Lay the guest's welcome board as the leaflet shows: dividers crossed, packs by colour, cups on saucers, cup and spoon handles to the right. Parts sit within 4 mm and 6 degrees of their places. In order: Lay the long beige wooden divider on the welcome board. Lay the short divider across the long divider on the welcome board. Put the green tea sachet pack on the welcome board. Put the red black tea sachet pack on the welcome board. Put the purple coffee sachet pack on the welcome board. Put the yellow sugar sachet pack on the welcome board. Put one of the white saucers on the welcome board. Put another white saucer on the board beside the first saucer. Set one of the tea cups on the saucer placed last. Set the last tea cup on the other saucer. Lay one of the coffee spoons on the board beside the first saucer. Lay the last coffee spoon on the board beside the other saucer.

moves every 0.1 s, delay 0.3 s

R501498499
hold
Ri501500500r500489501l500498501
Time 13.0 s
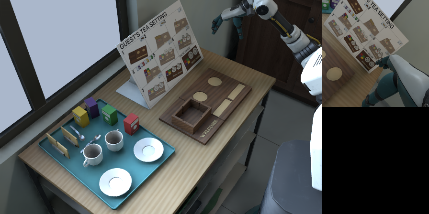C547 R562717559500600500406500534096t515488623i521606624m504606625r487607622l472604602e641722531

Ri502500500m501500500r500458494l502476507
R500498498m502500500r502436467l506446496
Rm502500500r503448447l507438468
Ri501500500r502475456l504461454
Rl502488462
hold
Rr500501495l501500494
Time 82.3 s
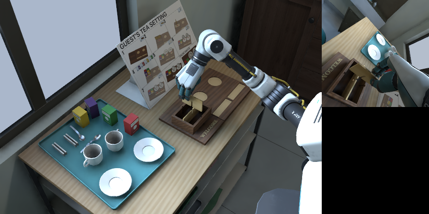C547 R518733482487599509441499419000t515540624i524554625m506554625r490542556l478542551e598720466

hold
hold
Rt500511496r499501500
hold
hold
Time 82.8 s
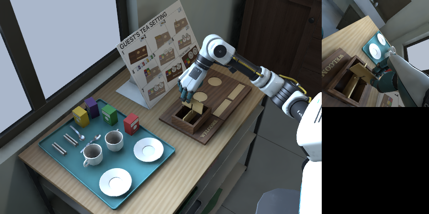C547 R519737483481598510442497418000t515540624i524554625m506554625r490542556l478542551e605719467

R501500498
R501503498
R501505499
R501505499
R500505499
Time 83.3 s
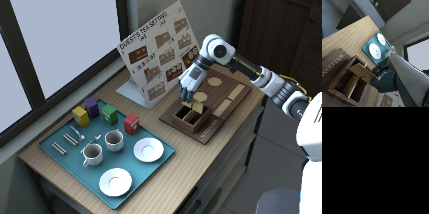C547 R519737483481598510442497418000t515540624i524554625m506554625r490543556l478542551e606719467

R501505498
R501503498
R502501498
R502501498499500500500
R501502499499500499500
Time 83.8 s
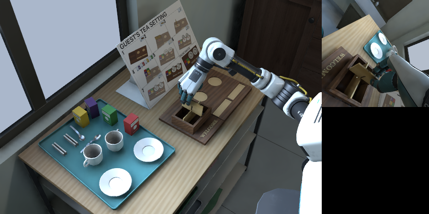C547 R519740483481598510442497418000t515540624i524554625m506554625r490543556l478542551e606720467

R500502499499500498500
R499501499499500498500
hold
hold
hold
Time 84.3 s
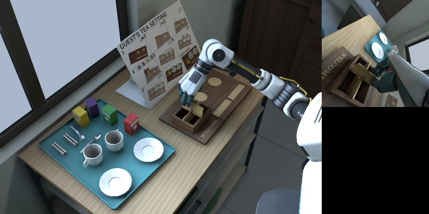C547 R519742483482598509442497418000t514540624i524554625m506554625r490543556l478542551e605721466

hold
R500498499
R500500500499500499500
R499501500498501499500
R500502500
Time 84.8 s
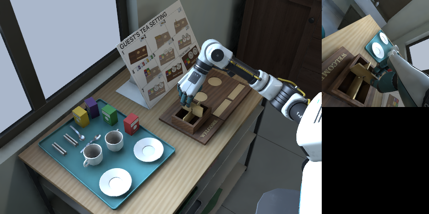C547 R519743483483598509442497418000t514540624i524554625m506554625r490543556l478542551e605721466

R500503499
R501503499
R501504499
R501504499
R501504499
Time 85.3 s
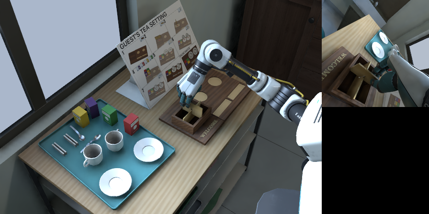C547 R519744483484599507442496419000t514540624i524554625m506554625r490543556l478542551e604722465

R501504499
R501504499
R501504498
R500504498
R500503499
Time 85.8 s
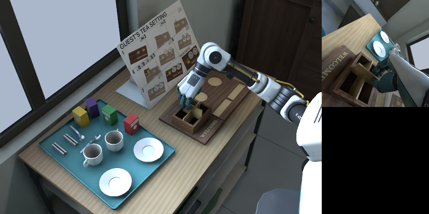C547 R519747483484598507442496419000t514540624i524554625m506554625r490543556l478542551e604724465

R500503499
R501503499
R501504498
R501504499
R500504499
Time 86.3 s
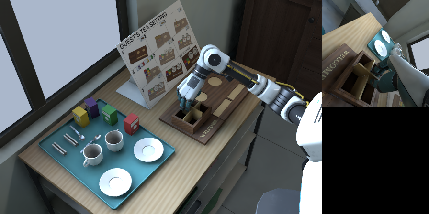C547 R519750483484598507442497419000t514540624i524554625m506554625r490543556l478542551e604725464

hold
R501500498
hold
hold
hold
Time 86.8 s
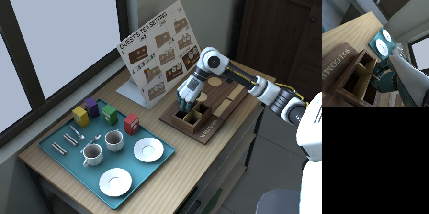C547 R519752483484598507442496419000t514540624i524554625m506554625r490543556l478542551e605726464

Rt501506498i499497499m500496498
R500497499t500501500i500499500m500499500
Rt500498500i500502500m500502500
R500494499t500496500i500504500m500505500
R501484499t500489500i501512500m500511500r500499502l500499501
R500472501t500477500i500519500m500521500r500500504l501498505
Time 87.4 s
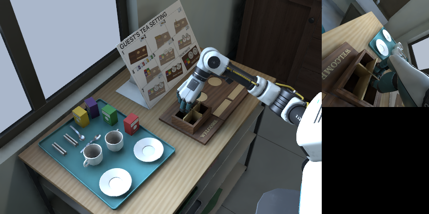C547 R519752483484598507442496419001t515539624i524555625m506555625r490543556l478542551e605725464

R497460510500500499500t500474500i500525500m500526500r500499505l500499504
R492456521499500498500i500519500m500519500r500499503l501498504
R483464531498503498500i500511500r500497504l500499504
R475475535498507498500l501499504
R468484533497512497500r500499503l500501503
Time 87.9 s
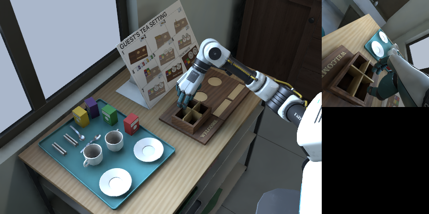C547 R518741486485599507442497419048t515515625i524578625m506579625r490542561l478540555e601723465

R454488523496522496500r500500502l501500502
R439491509496533496500
R430494491496542496500r500500502
R431496478497545497500
R434498467498546498500
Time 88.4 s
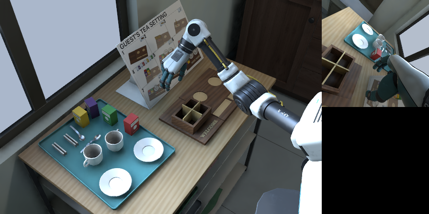C547 R498732499492600502421495438061t514509624i524585625m506584625r490540565l479539560e566712458

R436498460498547499500
R439499455499546499500
R442499452499545499500
R445503451500543499500
R452507455500538499500
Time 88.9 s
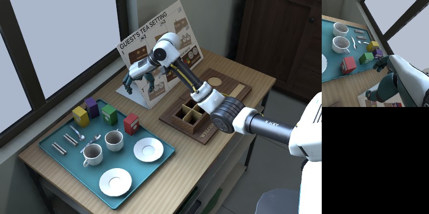C547 R468731484498600500400498508061t514509624i524585625m506584625r490540566l479539560e547719438

R466514467501527499500
R481515480501516500500
R493512492
hold
R500499499
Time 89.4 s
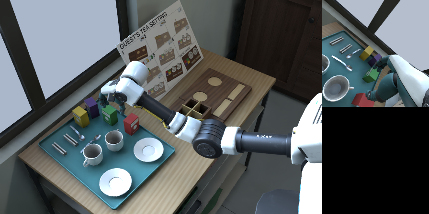C547 R449735466500600500417501556061t515509624i524585625m506584625r490540566l479539560e534716418

hold
hold
B503495500
B509484502
B517472504
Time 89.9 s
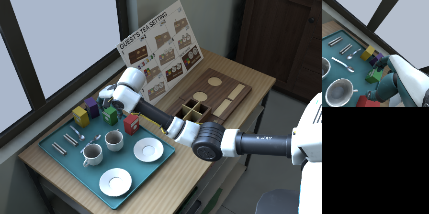C547 R448737465500600500419500559061t515509624i524585625m506584625r490540566l479539560e533717415

B521466504
B518470503
B510482502
hold
R503492490501500500500
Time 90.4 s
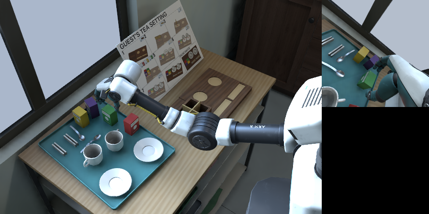C547 R443738477500600500419500558061t515509624i524585625m506584625r490540566l479539560e530717426

hold
hold
R500502504
hold
hold
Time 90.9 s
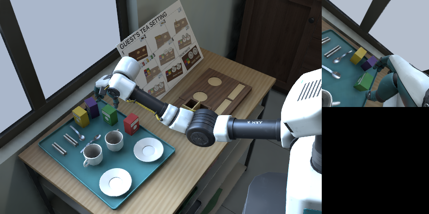C547 R443737478500600500418500558061t515509624i524585625m506585625r490540566l479539560e529717430

hold
hold
hold
R499510499500506500500
R498522499500510500500
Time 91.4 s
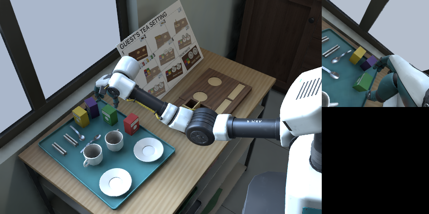C547 R443737479500600500418500558061t515509624i524585625m506585625r490540566l479539560e529717430

R499529498500509500500
R500524498
R501514498
hold
R501499499
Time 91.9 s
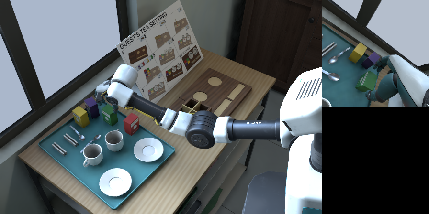C547 R442745479500600500425500566061t515509624i524585625m506585625r490540566l479539560e529719429

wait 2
Rt500505500i500495500m500495500
hold
Rt500505500i500495500m500495500
Rt500504500i500495500m500495500
Rt500504500i500495500m500495500
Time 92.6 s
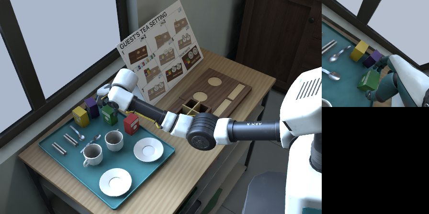C547 R442748479500600500425500566059t515509624i524584625m506584625r490540566l479539560e530721428

Rt500504500i500495500m500495500
Rt500499500i500495500m500500499
Rt501504500i500499500m500499500r500500499
Rt501509499i499498500m500497499r500500497l500500498
Rt501511499m500496500l501500497
